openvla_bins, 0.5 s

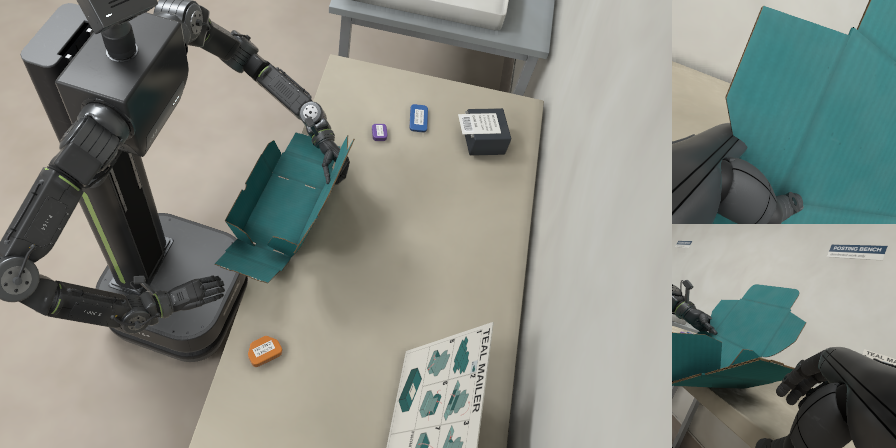R -310 152 1684, 48 -2 88, 80 -40 -45, 41, tips 13 14 105, 18 66 105, 4 67 105, -10 68 103, -23 70 92. L -11 -115 1845, -23 95 -21, -97 -21 10, 0, tips 13 -31 103, 18 -41 105, 3 -39 103, -10 -36 101, -23 -39 91. Base. Camera 2373, 6 -54 -84

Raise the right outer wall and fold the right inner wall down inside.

208 100 93 162 114 178 140 128 126 128 128 129 128 128 129 128 128 128 128 128 128 128 128 128 128 128 128 128 0 128 128 128 128 128 128 128 128 128 128 128 128 128 128 128 128 128 128
